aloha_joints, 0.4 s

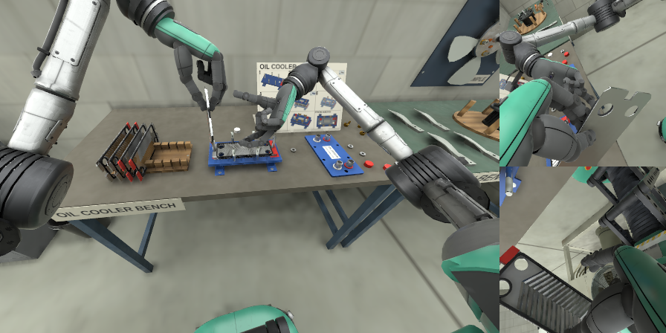R joints 70 42 -42 82 126 -99 153, 501 -95 1096, -1 100 0, -57 -1 -82, 96, tips 15 -10 124, 24 104 125, 6 104 126, -10 40 66, -21 39 59. L joints 86 6 -34 69 91 -110 -29, 479 -22 1149, -21 -3 -98, 11 99 -5, 0, tips 17 -39 124, 24 -54 125, 9 -51 125, -10 -43 56, -22 -42 51. Torso joints 240. Base. Head -14 37. Camera 141 -21 1296, 69 -19 -70, -24 -97 3
[1.498, 0.106, -0.595, 1.212, 1.595, -1.915, -0.506, 0.00, 0.017, -0.039, 0.124, 0.024, -0.054, 0.125, 0.009, -0.051, 0.125, -0.010, -0.043, 0.056, -0.022, -0.042, 0.051, 1.226, 0.728, -0.741, 1.429, 2.195, -1.737, 2.663, 1.00, 0.015, -0.010, 0.124, 0.024, 0.104, 0.125, 0.006, 0.104, 0.126, -0.010, 0.040, 0.066, -0.021, 0.039, 0.059, 0.240, 0.000, 0.000, 0.000, -0.243, 0.648]

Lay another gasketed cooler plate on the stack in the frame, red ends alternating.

[1.499, 0.106, -0.595, 1.214, 1.595, -1.915, -0.504, 0.00, 0.017, -0.061, 0.114, 0.022, -0.047, 0.122, 0.005, -0.039, 0.118, -0.010, -0.044, 0.055, -0.021, -0.041, 0.052, 1.225, 0.730, -0.740, 1.433, 2.196, -1.736, 2.664, 1.00, 0.015, -0.010, 0.124, 0.024, 0.103, 0.126, 0.006, 0.104, 0.126, -0.010, 0.041, 0.066, -0.021, 0.039, 0.059, 0.241, 0.064, -0.002, 0.000, -0.242, 0.649]
